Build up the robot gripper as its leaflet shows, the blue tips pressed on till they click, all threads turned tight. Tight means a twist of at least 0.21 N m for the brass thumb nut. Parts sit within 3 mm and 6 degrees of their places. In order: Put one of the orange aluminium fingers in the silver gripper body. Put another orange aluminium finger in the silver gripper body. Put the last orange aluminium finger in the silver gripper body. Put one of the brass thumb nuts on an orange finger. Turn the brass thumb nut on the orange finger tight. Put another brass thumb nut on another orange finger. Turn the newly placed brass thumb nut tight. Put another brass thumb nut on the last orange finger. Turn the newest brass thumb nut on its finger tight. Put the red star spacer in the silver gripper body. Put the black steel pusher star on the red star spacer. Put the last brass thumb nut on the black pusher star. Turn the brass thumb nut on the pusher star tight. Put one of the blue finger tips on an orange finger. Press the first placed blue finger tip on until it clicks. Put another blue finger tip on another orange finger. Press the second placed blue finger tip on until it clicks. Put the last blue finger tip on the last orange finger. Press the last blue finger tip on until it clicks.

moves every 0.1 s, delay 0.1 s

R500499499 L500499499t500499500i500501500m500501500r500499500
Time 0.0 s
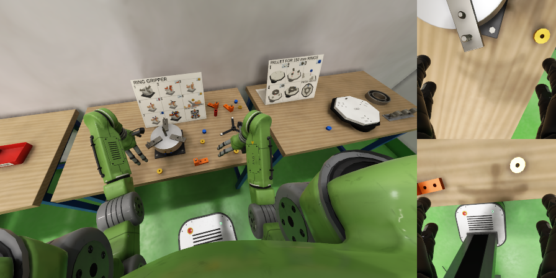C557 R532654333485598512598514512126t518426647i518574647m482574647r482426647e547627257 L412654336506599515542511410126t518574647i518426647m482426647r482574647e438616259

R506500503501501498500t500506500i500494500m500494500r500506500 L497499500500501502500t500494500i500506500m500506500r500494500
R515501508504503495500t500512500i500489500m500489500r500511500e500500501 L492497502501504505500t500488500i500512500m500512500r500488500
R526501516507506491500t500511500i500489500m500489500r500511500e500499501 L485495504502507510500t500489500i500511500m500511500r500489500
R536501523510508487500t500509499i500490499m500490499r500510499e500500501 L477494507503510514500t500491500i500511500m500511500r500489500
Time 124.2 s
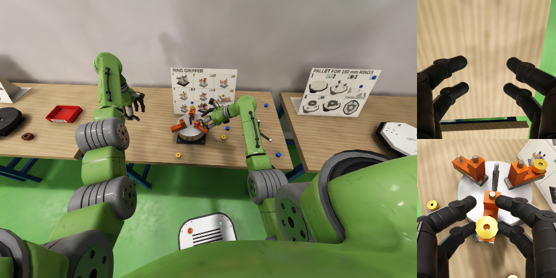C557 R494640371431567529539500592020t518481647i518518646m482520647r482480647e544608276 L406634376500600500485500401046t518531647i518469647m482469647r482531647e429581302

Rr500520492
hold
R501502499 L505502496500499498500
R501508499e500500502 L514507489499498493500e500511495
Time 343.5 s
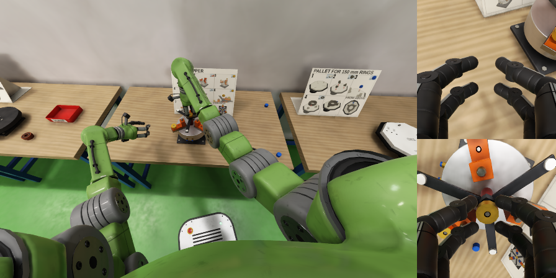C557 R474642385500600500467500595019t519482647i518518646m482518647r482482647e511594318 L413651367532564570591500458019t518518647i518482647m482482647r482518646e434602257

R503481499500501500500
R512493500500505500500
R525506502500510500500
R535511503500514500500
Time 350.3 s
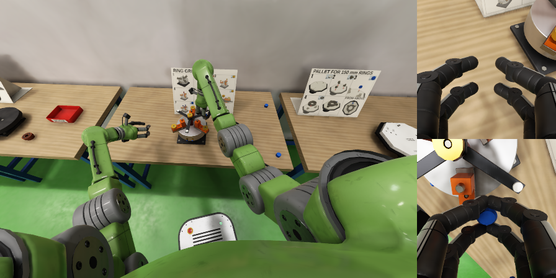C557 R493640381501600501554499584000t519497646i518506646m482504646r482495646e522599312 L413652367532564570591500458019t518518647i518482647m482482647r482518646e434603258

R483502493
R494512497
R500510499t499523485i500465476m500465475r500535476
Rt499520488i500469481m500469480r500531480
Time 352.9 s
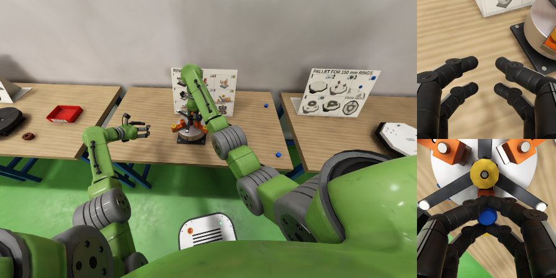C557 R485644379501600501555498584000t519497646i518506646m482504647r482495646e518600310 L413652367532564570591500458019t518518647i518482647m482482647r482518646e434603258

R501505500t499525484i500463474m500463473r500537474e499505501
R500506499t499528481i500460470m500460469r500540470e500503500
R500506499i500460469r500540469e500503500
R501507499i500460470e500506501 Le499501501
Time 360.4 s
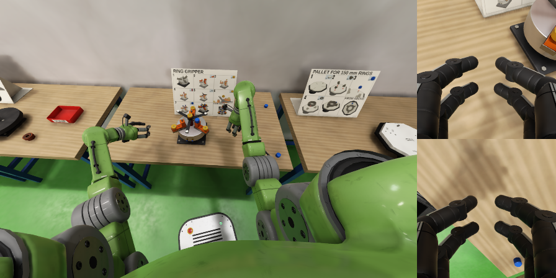C557 R539653363500600500561500579019t519482647i518518647m482518647r482482646e544613290 L413653367532564570591500458019t518518647i518482647m482482647r482518646e433603258

R550511485499503500500
R550510485
R550510484500502499500
R550510484500502499500e513502490 Le500501501
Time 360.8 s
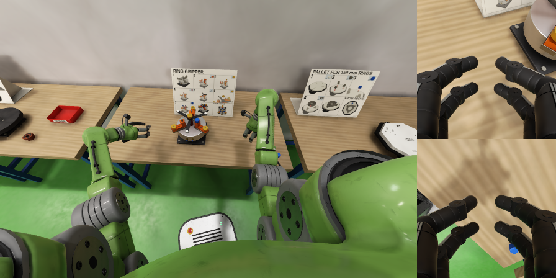C557 R560657357499600500563501577019t519482647i518518647m482518647r482482646e551616284 L413653367532564570591500458019t518518647i518482647m482482647r482518646e433603258

R550510484500502499500
R550510484500502499500
R550510484500503499500
R549509485
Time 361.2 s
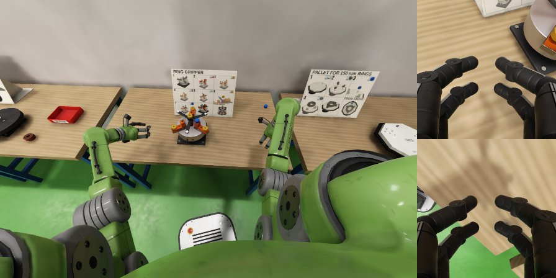C557 R582663351499600500566501575020t519482647i518518647m482518647r482482646e557619281 L413654367532564570591500458019t518518647i518482647m482482647r482518646e433604258

R545511486500502499500
R538512488500502499500
R523514492 L500499499
R510515496e503511499
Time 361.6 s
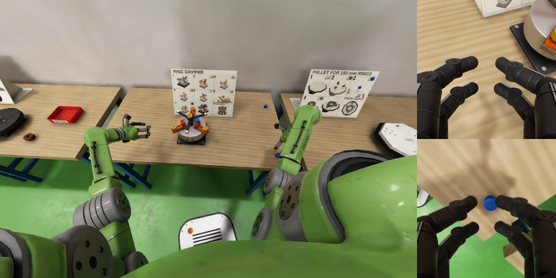C557 R601668345499600499568501573020t519482647i518518647m482518647r482482646e563621281 L413654367532564570591500458019t518518647i518482647m482482647r482518646e433604258

R502510498e500509499
Re499504499
hold
hold
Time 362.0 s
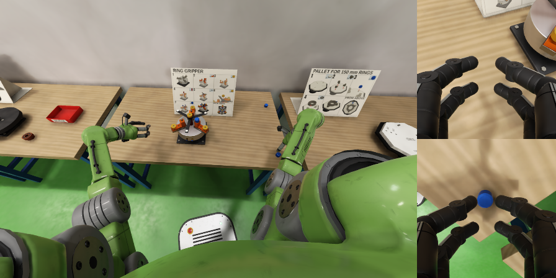C557 R604671345500600500568500573020t519482647i518518647m482518647r482482646e564622280 L413652367532564570591500458019t518518647i518482647m482482647r482518646e433603258

hold
hold
R499500500
R498500500
hold
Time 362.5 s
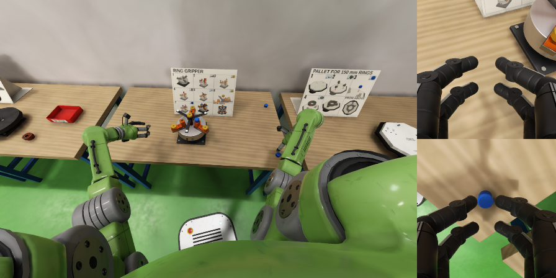C557 R604671345500600499568500573020t519482647i518518647m482518647r482482646e564623280 L413652367532564570591500458019t518518647i518482647m482482647r482518646e433603258

hold
hold
R500508498
R500517498
R499519498501501500500
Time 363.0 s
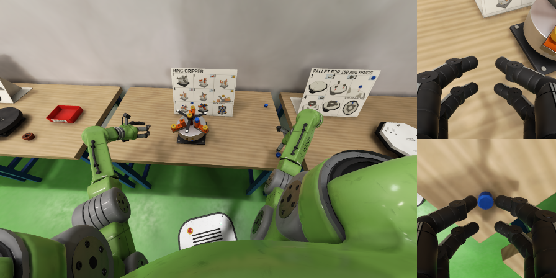C557 R604672345500600499568500573020t519482647i518518647m482518647r482482646e564623280 L413652367532564570591500458019t518518647i518482647m482482647r482518646e433603258

R499517499t500503500i500497500m500496500r500502500
R500515498t500505500i500495500m500494500r500504500
R500512499t500505500r500504500
R500507499t500505500i500495500m500494500r500504500
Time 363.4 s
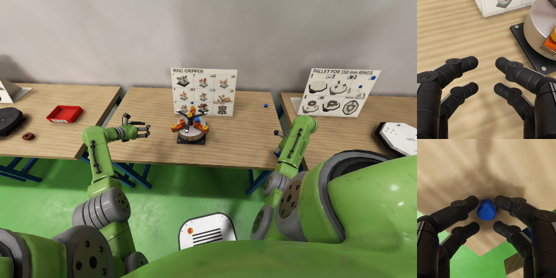C557 R603680344500600500569500573017t519484647i518517647m482516647r482483646e563626279 L413652367532564570591500458019t518518647i518482647m482482647r482518646e433603258

Rt500505500i500495500m500494500r500504500
Rt500505500i500495500m500494499r500504500
Rt500505500i500495500m500494499r500504500
Rt500505500i500495500r500505500
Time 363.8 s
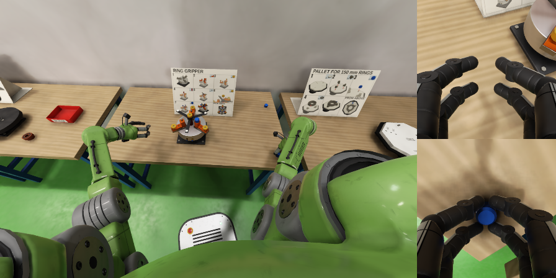C557 R604682344500600500569500573003t519491647i518510647m482508647r482488646e563627279 L413652367532564570591500458019t518518647i518482647m482482647r482518646e433603258

Ri500495500m500497500r500505500
Rr500505500
R500498499t500508496i500490495m500491496r500509496
R500490499t500517491i500476487m500477487r500522488
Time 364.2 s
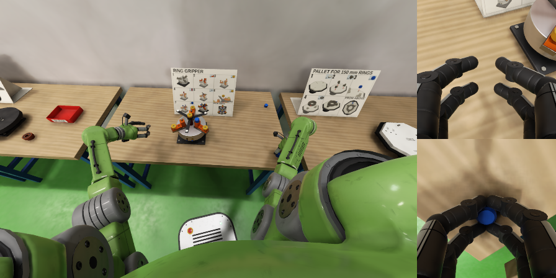C557 R604682344500600500569500573000t519494648i518508648m482506647r482492647e563627279 L413652367532564570591500458019t518518647i518482647m482482647r482518646e433603258

R499482499t499526484i500464475m500464475r500534477
R499479499t499531478i500457466m500458466r500541468
R500482499m500459467
R500489499r500540469
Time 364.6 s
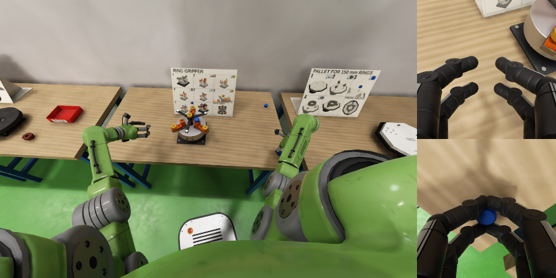C557 R604676344500600500569500573000t519496646i518506647m482503646r482494646e563625279 L413652367532564570591500458019t518518647i518482647m482482647r482518646e433603258

hold
hold
hold
R492487503
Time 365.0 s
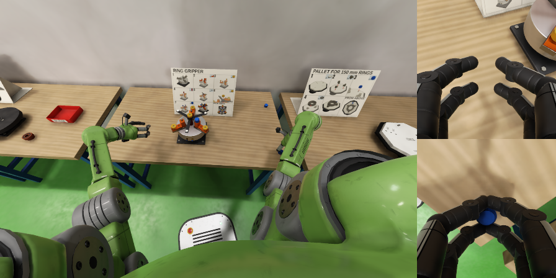C557 R604674344500600500569500573000t519497646i518506647m482503646r482494646e563624279 L413652367532564570591500458019t518518647i518482647m482482647r482518646e433603258

R483473507500501500500
R476463510500502500500
R472457512500503500500e494480510
R470454514500503500500
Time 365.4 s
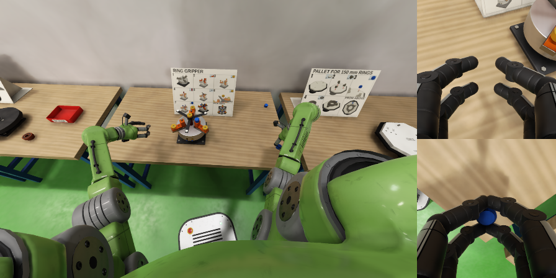C557 R596662348500600501570499571000t519497646i518506647m482503646r482494646e562619281 L413652367532564570591500458019t518518647i518482647m482482647r482518646e433603258

R469455515500503501500
R464460512499503501500
R458466510499503501500
R451478506500504501500e485484500
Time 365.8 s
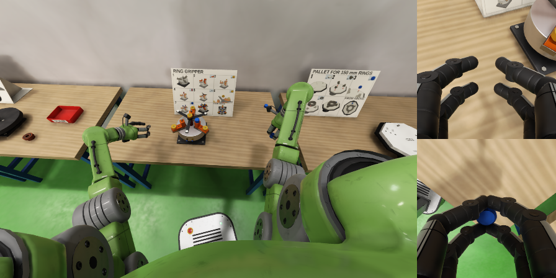C557 R581645354500600500573499568000t519497646i518506647m482503646r482494646e558608284 L413653367532564570591500458019t518518647i518482647m482482647r482518646e433603258

R447489503500505501500e483496499
R444496501500505501500e483501497
R444499501500504501500e483501498
R444500500500504501500e483501499
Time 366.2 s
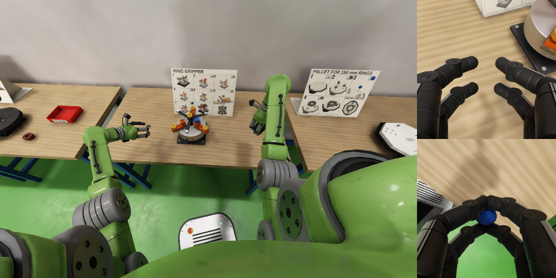C557 R558640356500600501578500563000t519497646i518506647m482503646r482494646e551604283 L413652367532564570591500458019t518518647i518482647m482482647r482518646e434603258

R444500500500505501500e483499502
R445499503500505501500e483498506
R445499506500504501500e482497511
R445500510500504501500
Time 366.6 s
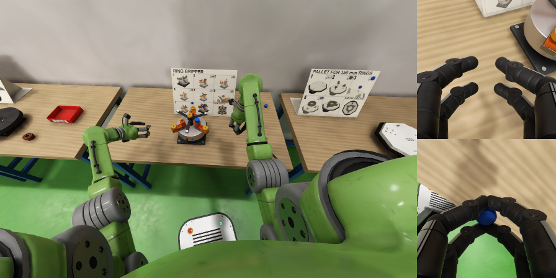C557 R534640357500600500582500557000t519497646i518506647m482503646r482494646e544604284 L413653367532564570591500458019t518518647i518482647m482482647r482518646e434603258

R446500513500504501500
R447499515501504501500
R447497516501503501500
R448496517501503500500
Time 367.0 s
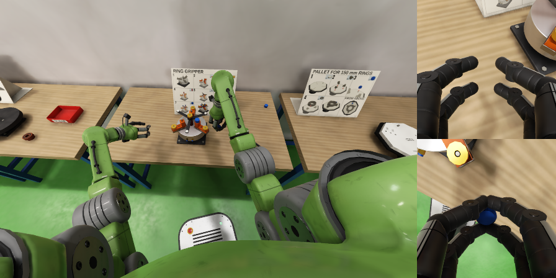C557 R513640362500600500585500553000t519497646i518506647m482503646r482494646e535601291 L413653367532564570591500458019t518518647i518482647m482482647r482518646e434603258

R448495518501503500500
R448494518501502501500
R448493518502502501500
R449493519502503501500
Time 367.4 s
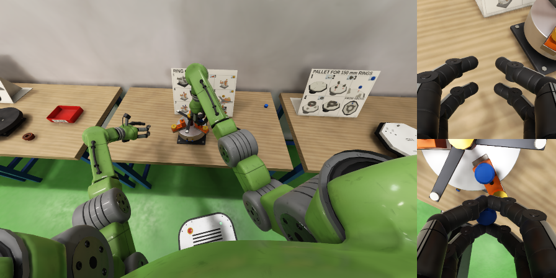C557 R488638370501600499587500549000t519497646i518506647m482503646r482494646e523594302 L413653367532564570591500458019t518518647i518482647m482482647r482518646e434603258

R450494519
R455497517502502501500
R463502514e475488518 Le499499502
R479509508
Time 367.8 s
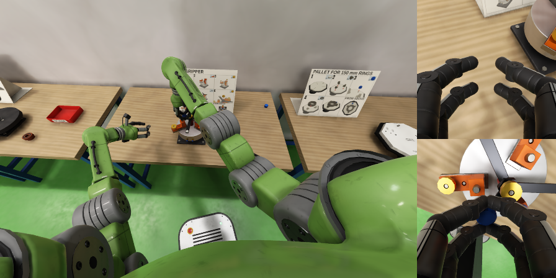C557 R469637377501600500589499546000t519497646i518506647m482503646r482494646e509584312 L413653367532564570591500458019t518518647i518482647m482482647r482518646e434603258

R493514503
R501510501
hold
hold
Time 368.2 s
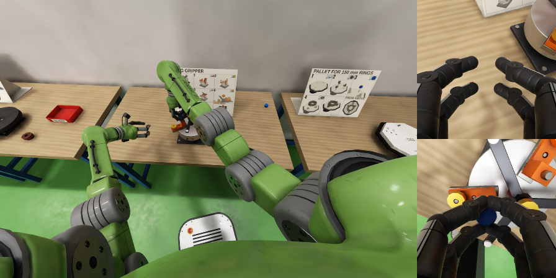C557 R462641379501600501589499546000t519497646i518506647m482503646r482494646e505584314 L413652367532564570591500458019t518518647i518482647m482482647r482518646e434602258

R502500499
hold
R503502500
R504504500
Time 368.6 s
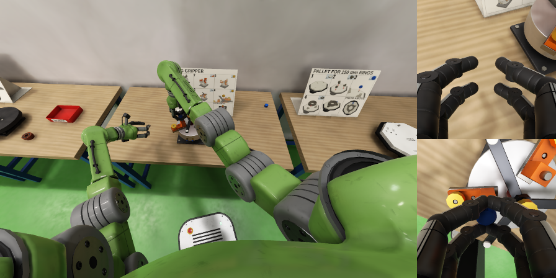C557 R463641379500600501589499546000t519497646i518506647m482503646r482494646e506584314 L413652367532564570591500458019t518518647i518482647m482482647r482518646e434602258

hold
hold
R501499499
hold
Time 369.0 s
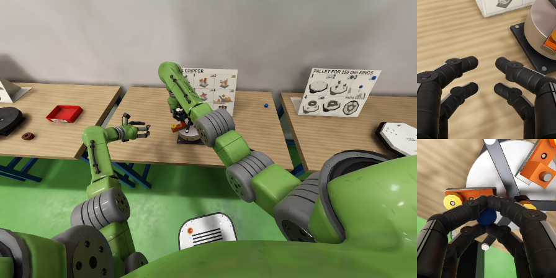C557 R463642380500600501589499546000t519497646i518506647m482503646r482494646e506585314 L413652367532564570591500458019t518518647i518482647m482482647r482518646e434602258

hold
R502499498500501500500
hold
hold
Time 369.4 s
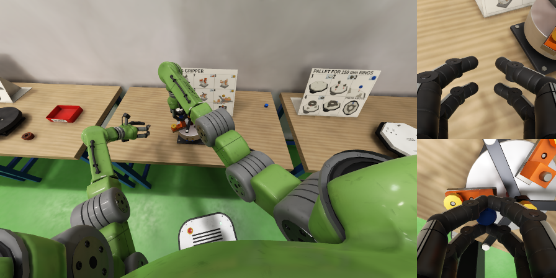C557 R463642380500600501589499545000t519497646i518506647m482503646r482494646e506585314 L413652367532564570591500458019t518518647i518482647m482482647r482518646e434602258

R502500498
R501501498
R501502499
R501502499
R502500499501500500500
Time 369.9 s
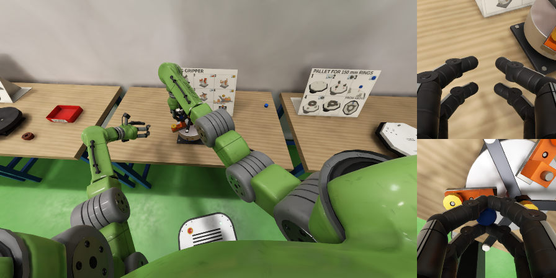C557 R463643380500600501589499545000t519497646i518506647m482503646r482494646e506585314 L413652367532564570591500458019t518518647i518482647m482482647r482518646e434602258

hold
hold
hold
hold
R502500498
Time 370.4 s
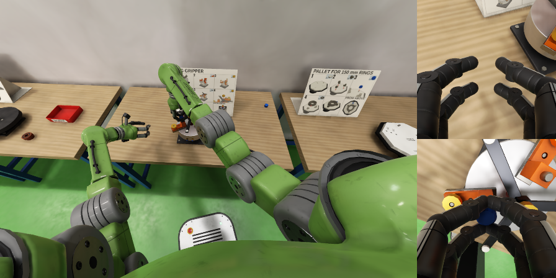C557 R463643380501600502589499545000t519497646i518506647m482503646r482494646e506586314 L413652367532564570591500458019t518518647i518482647m482482647r482518646e434602258

R503499498
R503499498
Rt499527482i500460470m500462471r500537472
Rt500522487i500467478m500469479r500530480
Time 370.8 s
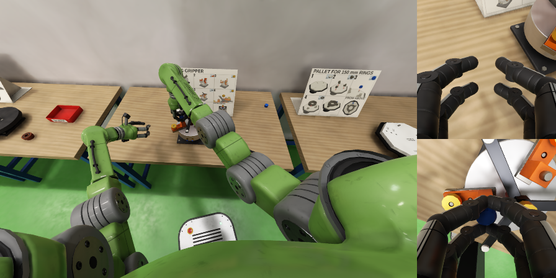C557 R464643380501600502589499545000t519497646i518506647m482503646r482494646e506586314 L413652367532564570591500458019t518518647i518482647m482482647r482518646e434602258

Rt500524485i500464475m500466476r500534477
R502501498t499528481i500459469m500461470r500539471
R501503498t499529479i500458466m500460467r500540469
R500504498
R501505498
R502507498t499529480i500458467
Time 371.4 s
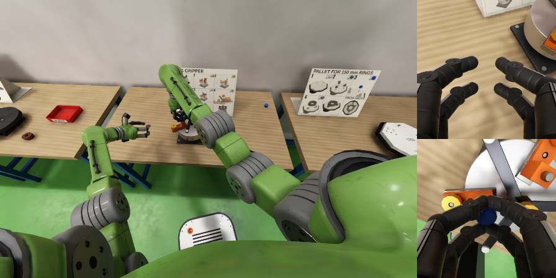C557 R463644380500600502589499545000t519497646i518506647m482503646r482494646e506586314 L413652367532564570591500458019t518518647i518482647m482482647r482518646e434602258

R502508498
R502506499
Rm500462469r500538470
hold
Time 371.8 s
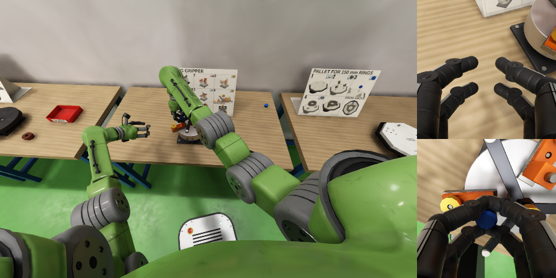C557 R463646380501600502589499545000t519499645i518505646m482502645r482495645e506587314 L413652367532564570591500458019t518518647i518482647m482482647r482518646e434602258

hold
Rt499524484i500462471m500465473r500535474
Rt499509493i500479486m500482488r500519488
Rt499491500i500501497m500506499r500498499
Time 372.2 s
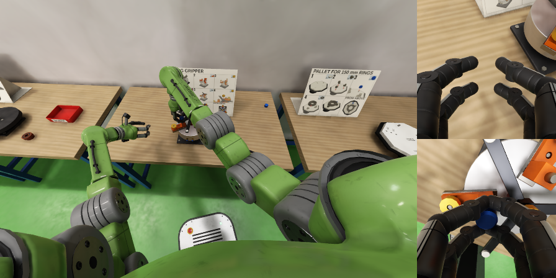C557 R463646380501600502589499545000t519498645i518507647m482502645r482494646e506588314 L413652367532564570591500458019t518518647i518482647m482482647r482518646e434602258

Rt499485502i500510500m500514501r500490501
R501500498t500485503i500514502
Rt500488503i500514503m500510502r500491502
Rt500496501i500506501r500496501
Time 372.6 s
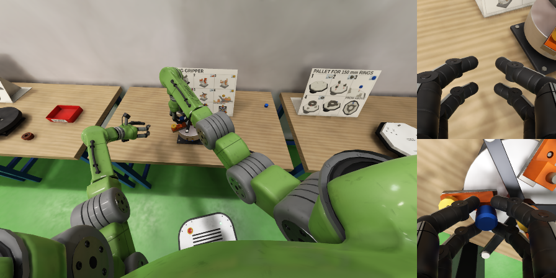C557 R463647379501600502589499545015t518484646i518515646m482514646r482485646e506588314 L413652367532564570591500458019t518518647i518482647m482482647r482518646e434602258

Rt500501500i500501500m500502500
Ri500499500
hold
R502495499
R502487499
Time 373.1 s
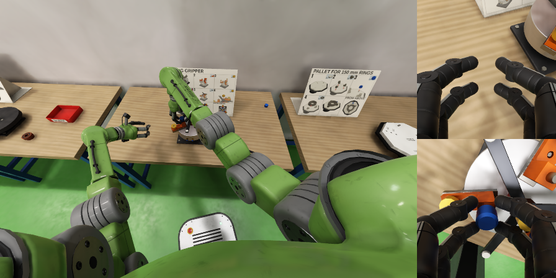C557 R463647379501600502589499545018t518483647i518517647m482517646r482483647e506588314 L413652367532564570591500458019t518518647i518482647m482482647r482518646e434602258

R502483499499500500500
R502484498498500500500
R501488498
hold
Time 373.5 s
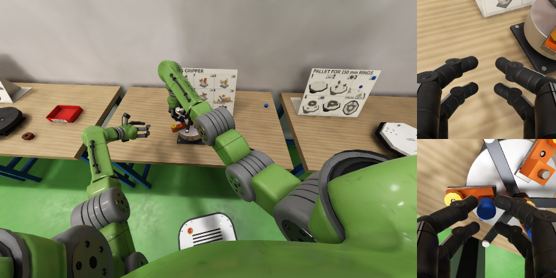C557 R463641379501600501589499545018t518483647i518517647m482517646r482483647e506584314 L413652367532564570591500458019t518518647i518482647m482482647r482518646e434602258

hold
hold
R499499504500500501500t500505500i500495500m500496501r500506500
R497499508
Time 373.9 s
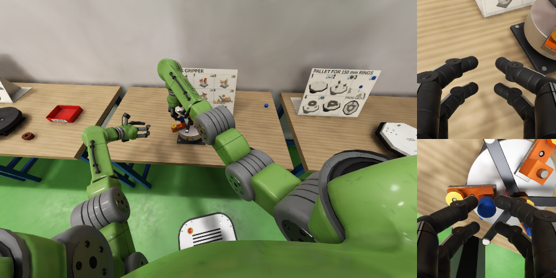C557 R463640380500600500589500545017t518484647i518517647m482517646r482483647e506583315 L413652367532564570591500458019t518518647i518482647m482482647r482518646e434602258

R497499509t500505500i500495500m500495500r500506500
R497499508t500505500i500495500m500494500r500506500
Rt500505500i500495500m500494500r500506500
R501499500t500505500i500495500m500494500r500506500
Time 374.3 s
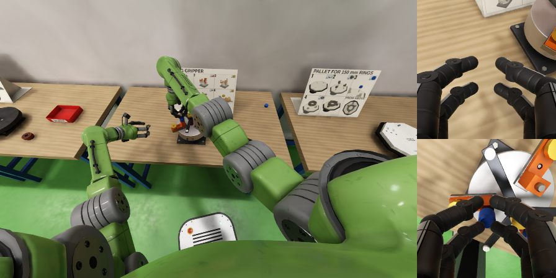C557 R461640384500600500589500545004t518491647i518511647m482511647r482491647e504578318 L413652367532564570591500458019t518518647i518482647m482482647r482518646e434602258

R502504498t500504500i500494500m500494500
R502508498t500504498i500493497m500493497r500507497
R502512498t500514493i500479489m500478489r500522489
R502515497t500510495i500487493m500486493r500514493
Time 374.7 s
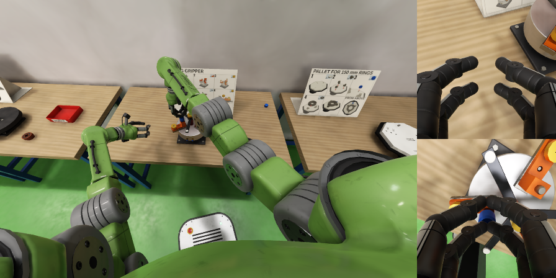C557 R461641384500600500589500545000t518494647i518506647m482507647r482495647e503578319 L413652367532564570591500458019t518518647i518482647m482482647r482518646e434602258

R503514498t500504499i500495498m500494498r500506498
R503509498t500503499i500496498m500495498r500505498
R504502496m500496498r500504498
R506497493t500503498e504508494
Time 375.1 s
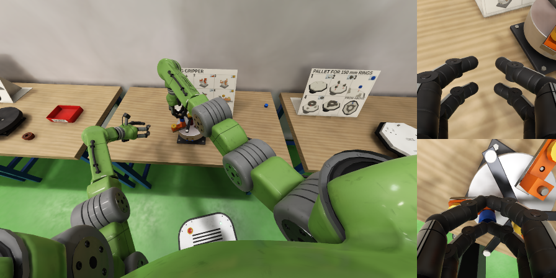C557 R461642384500600500589500545000t518494647i518507647m482507646r482495646e503579320 L413652367532564570591500458019t518518647i518482647m482482647r482518646e434602258

R507498489t500499499i500499499m500500499r500500499e505514492
R507503487t500501500i500499500m500500501r500499500
R505510489t500501499i500499499m500500499r500500499
R503515494t500507497i500490495m500491496r500509496
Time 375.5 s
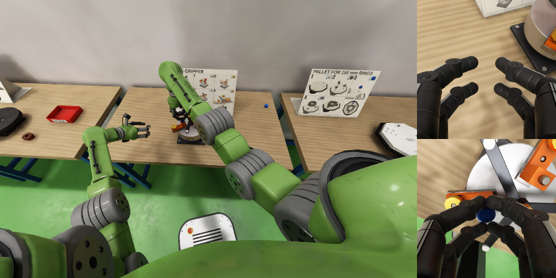C557 R463643380500600500589500545000t518493647i518507647m482508647r482494646e505585315 L413653367532564570591500458019t518518647i518482647m482482647r482518646e434602258

R501511499t500518489i500474484m500475484r500524485
R502506499499500500500t500526483i500463473m500464474r500535474
R502502499t500528481i500461470m500462471r500538471
Ri500461470r500537472
